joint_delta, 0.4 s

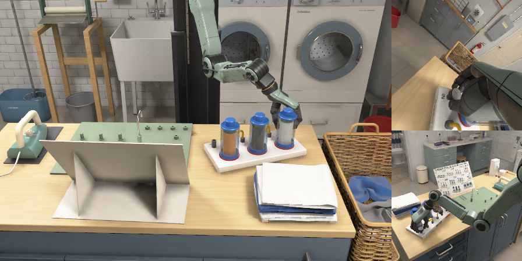R joints -23 20 93 27 -87 -55, 571 317 929, 11 -2 -99, 16 99 -1, 29, tips 19 32 148, 31 80 150, 9 80 149, -13 51 68. Torso joints 719. Camera 1926 -94 1725, -86 3 -51, 5 100 -2

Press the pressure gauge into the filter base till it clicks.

R499496504494509510501t500499500i500501500m500501500r500500500
